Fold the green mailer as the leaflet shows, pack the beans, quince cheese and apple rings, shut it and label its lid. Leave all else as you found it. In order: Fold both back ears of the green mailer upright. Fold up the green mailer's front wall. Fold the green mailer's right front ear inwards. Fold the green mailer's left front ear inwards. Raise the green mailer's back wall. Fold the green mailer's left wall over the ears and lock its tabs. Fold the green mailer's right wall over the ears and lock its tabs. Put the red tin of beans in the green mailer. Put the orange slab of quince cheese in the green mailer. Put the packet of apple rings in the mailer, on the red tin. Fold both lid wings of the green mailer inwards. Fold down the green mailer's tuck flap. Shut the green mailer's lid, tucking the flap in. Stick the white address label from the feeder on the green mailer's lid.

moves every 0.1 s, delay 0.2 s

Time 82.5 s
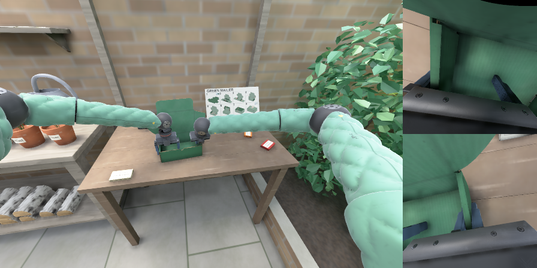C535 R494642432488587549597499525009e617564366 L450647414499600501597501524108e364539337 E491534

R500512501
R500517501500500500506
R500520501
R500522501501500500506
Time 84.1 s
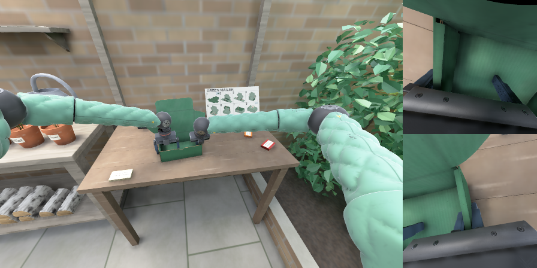C535 R494643431489589545597499525009e616564366 L449646414499600501597500525109e363539336 E491534

R501440496498500499500 L494460498e499483496
R501433493496500498500 L492455495500500500497
R501432493495500499500 L489457489500497500500
R502433493494500499500 L484463483500494500500
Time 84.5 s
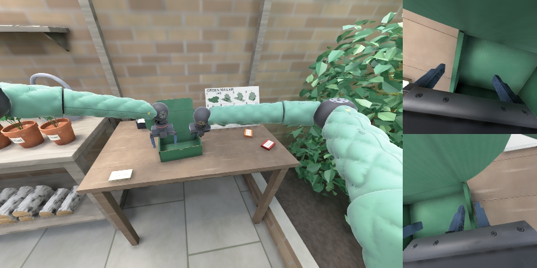C535 R494626431489588545597500525024e618558364 L446631413498600501596502526109e360532332 E491534

R504433494493501498500e494469500 L478475475500489500500
R510438494493502498500e497471498 L474488468500486500500e478495479
R529453495491508499500e510481492 L471497463499484500500e475497476
R551474496488514500500e523494487 L472498463500484500500e475499475
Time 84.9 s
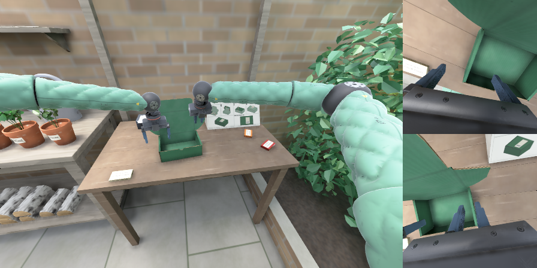C535 R495598429491592537597500524024e619544363 L439618405498600501593501537106e353524324 E491534

R564490497487517501500e530503483 L473500463500483500500e475502474
R568498498488518501500e531507482 L473500464500483500500
R571502498488519500500e532508480 L472500462500483500500
R569502498487518500503e530508480 L471500462500483500500
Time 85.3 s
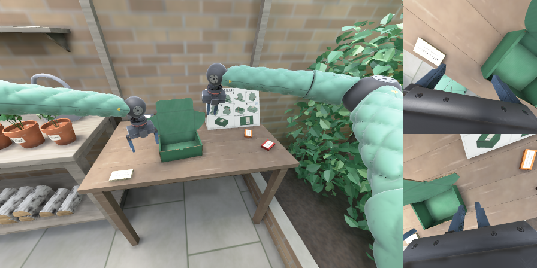C535 R513588428495597525600503508024e629538357 L429618392498600501583501556106e341522311 E491534

R567504498488518500500e527509481 L471500463500483500500
R567508498490518500512e527512480 L471500464500481500493
R564516499493518500500e526512479 L474500471500478500500
R561524500496517500511 L478500480500476500485
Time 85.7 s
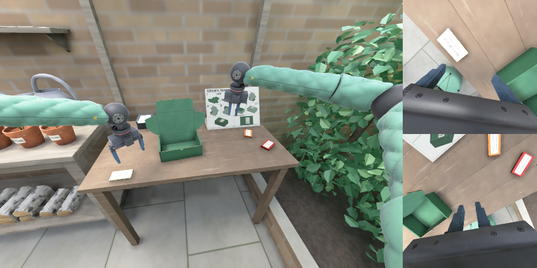C535 R545590427499600507597502478035e644541347 L415618375498600501564500577106e328523295 E491534

R560529501499517500500 L482500488500474500500
R560533502500517500511 L485501494500473500492e492518493
R559532502500516500500 L488502499500473500500e494519498
R559532501500516500511 L489504501500473500492
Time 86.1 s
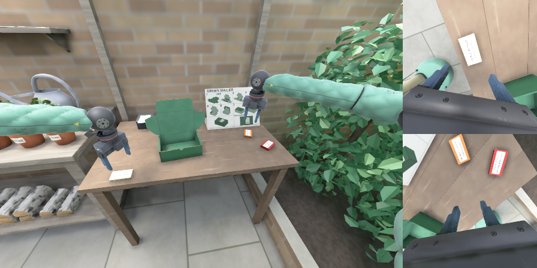C535 R571601428499600502589501454057e657546336 L406619368498600501533500594084e321525284 E491534

R558531501500516500500 L490509502500474500500
R555534500500515500505 L490517502501476500500
R544542500501512500500e508514490 L492526501501483500500
R530549500501509500500e502513498 L495532500500491500500
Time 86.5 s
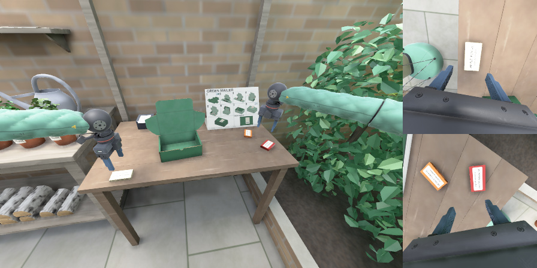C535 R596615429499600501576501435074e667552325 L402622369498600500495500600075e318531281 E491534

R514546501e497512505 L497531500
R504539500 L498526500e505508513
R499521499500500499500 L499514499
R499506498 L500503498
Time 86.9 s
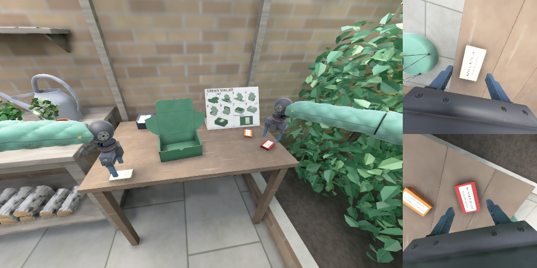C535 R606635430499600502568502427074e670557320 L400634369498600500482500598075e318535283 E491534

hold
hold
hold
hold
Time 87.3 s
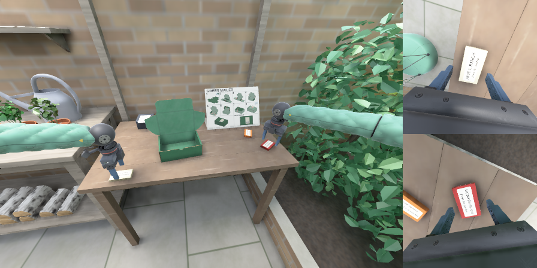C535 R606639429500600502568501427074e670559321 L400637369498600500483500598075e318536284 E491534

R500498500 L499500499
R500497500 L498500499
hold
hold
